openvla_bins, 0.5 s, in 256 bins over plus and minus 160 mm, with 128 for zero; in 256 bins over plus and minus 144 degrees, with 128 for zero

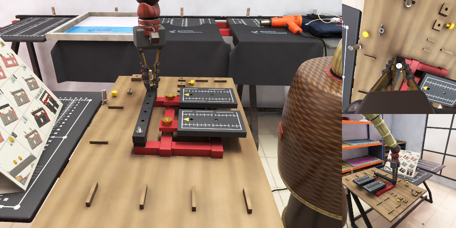R -64 -104 915, 0 87 50, 96 -15 25, 16. Camera 461, -1 -87 -50

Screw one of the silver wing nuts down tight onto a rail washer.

128 128 128 128 178 156 18
